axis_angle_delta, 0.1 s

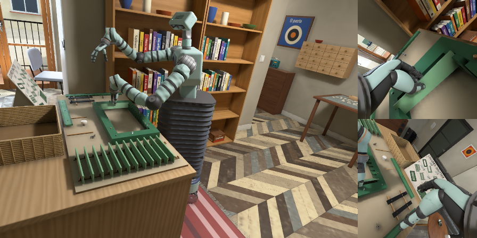R 613 -25 301, 0 0 -100, 70 72 0, 81, tips 13 -10 103, 18 89 104, 3 90 105. L 490 132 54, -3 3 -100, -41 91 4, 4, tips 12 -31 104, 21 -49 106, 5 -47 106. Base. Camera 275 1520 600, -15 -90 -40, -99 11 13

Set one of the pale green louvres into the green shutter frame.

right position: 0.0 0.0 0.0; thumb: 0.0 0.0 0.0; index: 0.0 0.0 0.0; middle: 0.0 0.0 0.0
left position: 0.0 -0.1 -0.3; rotation: -0.93 0.16 -0.34 0.2; gripper: 0.8; thumb: 0.0 0.2 0.0; index: 0.0 -0.2 0.0; middle: 0.0 -0.3 0.0
base: 0.0 0.0 0.0
